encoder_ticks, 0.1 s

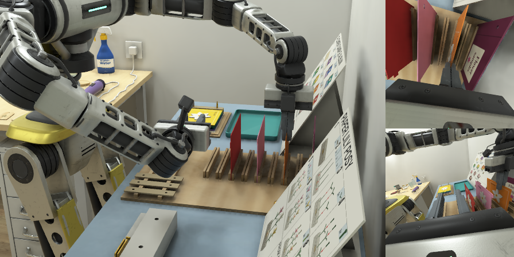R joints 81 46 -120 90 16 61 -133, 391 -62 184, -20 98 0, 98 20 0, 28. L joints 85 15 -100 58 -88 78 -35, 562 105 111, 0 0 -100, 98 20 0, 0. Torso joints 460. Base. Camera 853 -1041 585, -40 84 -36, 91 42 -1
2966,2570,679,3068,2233,2747,534,28,3018,2220,913,2705,1044,2938,1645,0,460,0,0,2048

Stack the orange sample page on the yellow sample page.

2966,2570,679,3069,2233,2746,533,28,3030,2223,918,2710,1051,2952,1645,0,460,0,0,2048
